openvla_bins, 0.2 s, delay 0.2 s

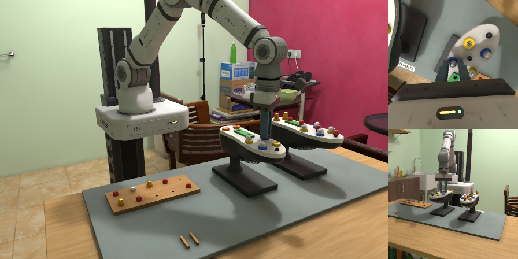R 203 7 842, 2 95 31, -48 28 -83, 22. Base. Camera 445, -2 -95 -30

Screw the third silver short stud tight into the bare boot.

128 128 128 127 50 102 50 128 128 128
